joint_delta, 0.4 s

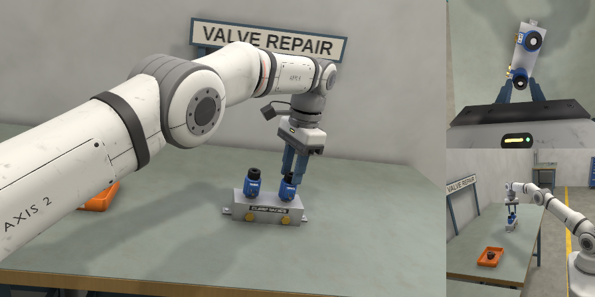R joints 42 64 31 0 85 29, 616 -499 118, 0 1 -100, 94 33 0, 36. Torso joints 485. Base. Camera -51 -286 443, 92 -7 -38, -3 -99 12

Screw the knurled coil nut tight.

R500501498500502020500 B500500500
